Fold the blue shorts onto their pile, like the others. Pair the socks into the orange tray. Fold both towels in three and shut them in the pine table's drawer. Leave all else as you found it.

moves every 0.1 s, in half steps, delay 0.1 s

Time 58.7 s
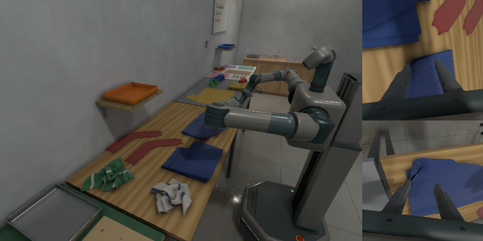C529 R613663597458590488443463427057e720605633 L538665513448584515428447545058e537592427

R475462487497528476500 L493464504493516477500e503470476
R471466486496528477503 L490468504493518480500
R465472485494530478500 L487474504493520483500
R463476485495530480500e397500511 L484476506492520485503e501494489
R465482485497526484500 L486482505494518490500e502494496
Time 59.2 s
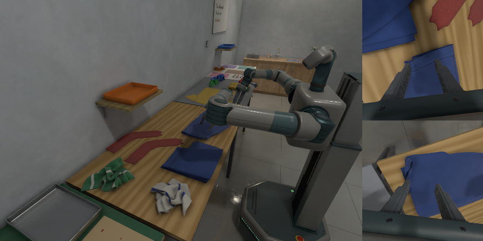C529 R607656595472596491424472442060e699607637 L536658514464592515427462557058e538587422

R474486489498520489500 L488486505496514493500
R485492492
R495494494499506496500 L497494500499504499500
hold
R500496497500500500500
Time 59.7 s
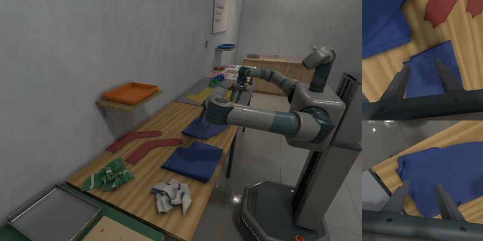C529 R603654593478597492416477451060e690607637 L534656515469594515430467563061e538586422

hold
hold
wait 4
L500498500
R500498497
hold
